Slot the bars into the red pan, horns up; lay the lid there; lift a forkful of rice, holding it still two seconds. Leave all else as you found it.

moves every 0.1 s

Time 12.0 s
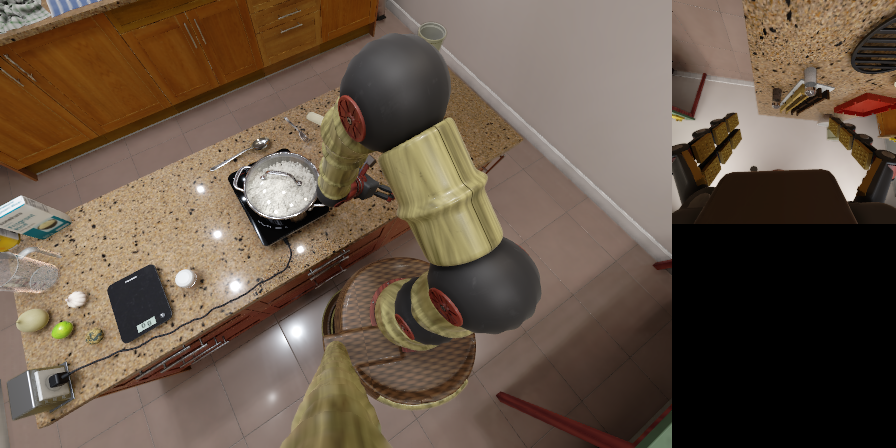C569 R543692368563559551432510573132e517551304

R501499499
B502497500
B507490500
B515480500
B522470500
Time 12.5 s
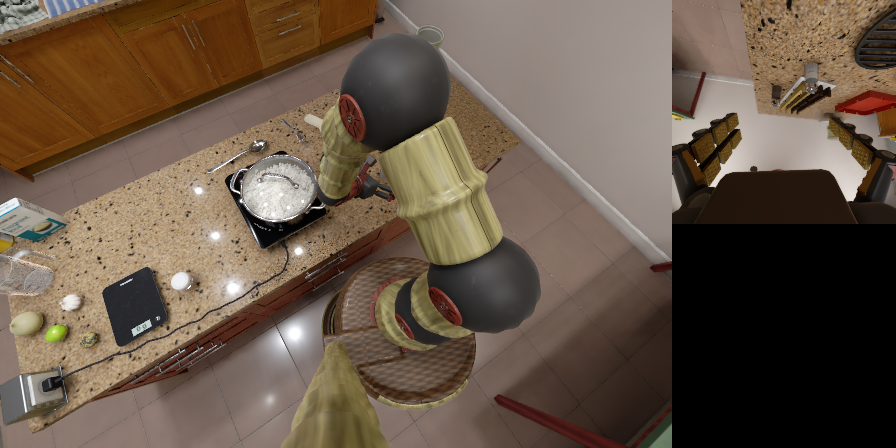C569 R544691369563558551432510573132e518551306

B528462500
B533455499
R501498499 B536451499
B538449500
B538449500
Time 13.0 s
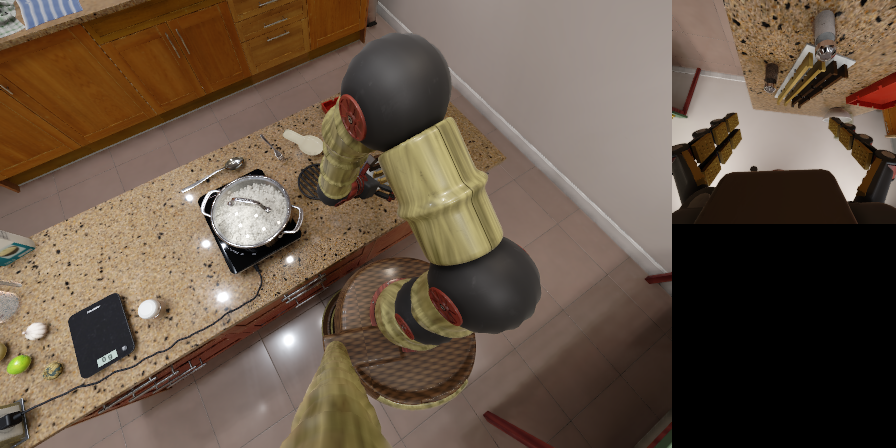C569 R543692368563559551432510573132e514551302

B536451499
B533455499
B528462500
B522470500
B515479500
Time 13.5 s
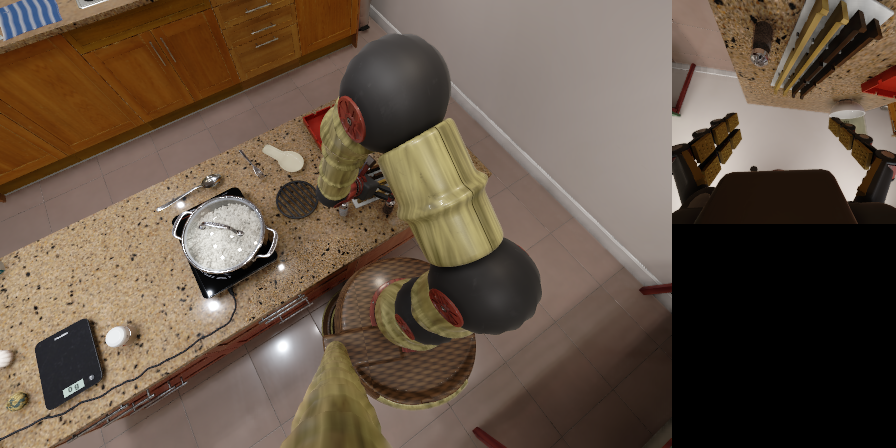C569 R542692367563559551432510573132e515551303

B508489500
hold
hold
hold
hold
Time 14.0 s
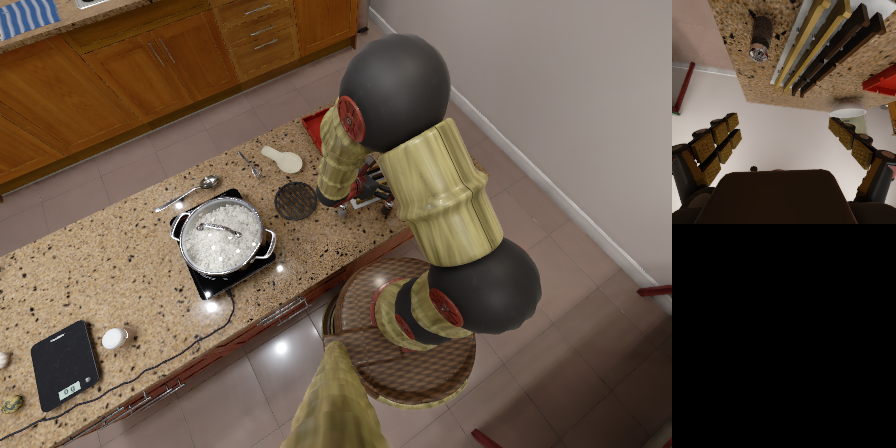C569 R543691368563558551432510573132e517551305

hold
hold
hold
hold
hold
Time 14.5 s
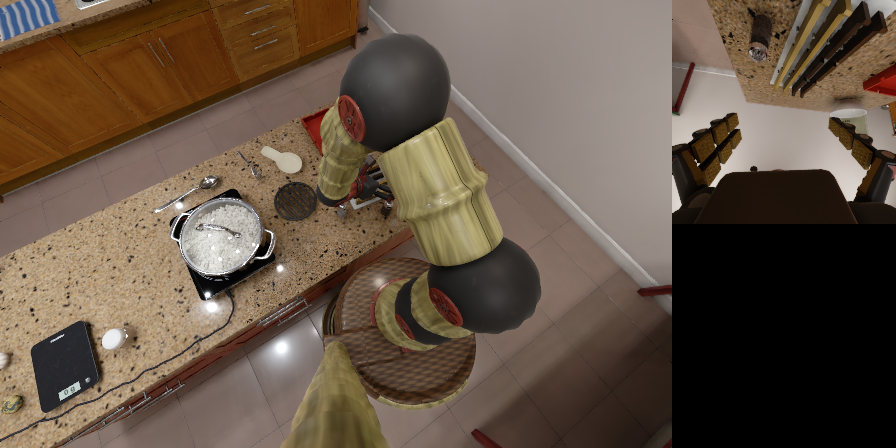C569 R543692368563559551432510573132e516551304

R501499499500500500460
R502499500501502501460
R503498500503504503460
R503498501505506504500
R503498501506509506500
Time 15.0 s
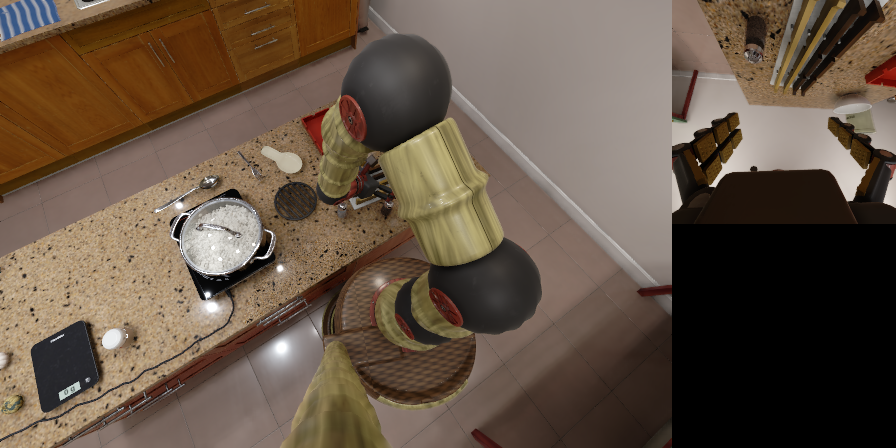C569 R544691368564559549437503578128e517551305

R503498501508511508460
R503498502509513509460
R504499502509514509460
R504499503510514509460
R504498503510514509460
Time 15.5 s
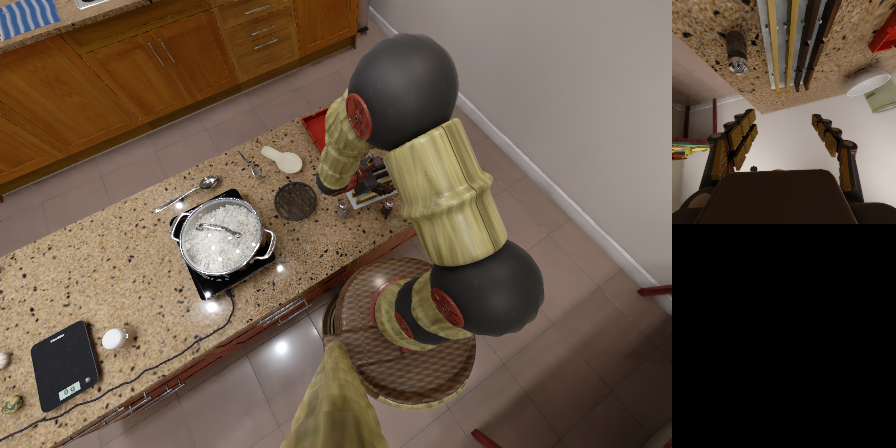C569 R545691370566561544457482589090e519552305

R504498502509513509460
R503498502510514509460
R503498503510514508460
R502498503510514508460
R502498503510514508465
